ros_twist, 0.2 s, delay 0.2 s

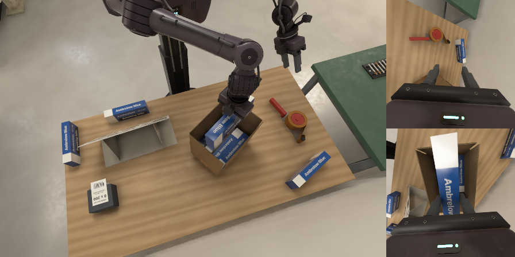R 588 -5 409, 0 0 -100, 92 39 0, 44. L 510 306 442, 54 19 -82, 84 -5 54, 56. Base. Camera 830 -253 1069, -36 14 -92, 41 91 -3

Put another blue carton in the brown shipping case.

right_twist: {linear: {x: 0.012, y: 0.007, z: -0.175}, angular: {x: 0.00, y: 0.00, z: 0.00}}
right_gripper: {position: 0.030}
left_twist: {linear: {x: 0.000, y: 0.000, z: 0.000}, angular: {x: 0.00, y: 0.00, z: 0.00}}
left_gripper: {position: 0.056}
cmd_vel: {linear: {x: 0.000, y: 0.000}, angular: {z: 0.00}}
